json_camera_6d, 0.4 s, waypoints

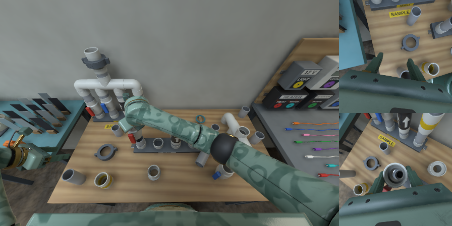R -172 52 555, -37 28 89, 70 -54 46, 57. L -472 171 519, 21 21 95, 91 32 -27, 66. Base. Head 0 50. Camera 1396, 0 -64 -77
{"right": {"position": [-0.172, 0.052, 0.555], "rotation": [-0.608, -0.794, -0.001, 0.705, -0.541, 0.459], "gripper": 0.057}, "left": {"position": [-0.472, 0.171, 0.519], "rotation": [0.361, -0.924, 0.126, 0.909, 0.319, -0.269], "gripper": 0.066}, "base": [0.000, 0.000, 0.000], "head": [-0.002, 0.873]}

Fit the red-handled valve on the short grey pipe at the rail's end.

{"right": {"position": [-0.166, 0.065, 0.565], "rotation": [-0.606, -0.795, -0.006, 0.704, -0.541, 0.460], "gripper": 0.042}, "left": {"position": [-0.472, 0.171, 0.519], "rotation": [0.361, -0.924, 0.126, 0.909, 0.319, -0.269], "gripper": 0.066}, "base": [0.000, 0.000, 0.000], "head": [-0.001, 0.873]}
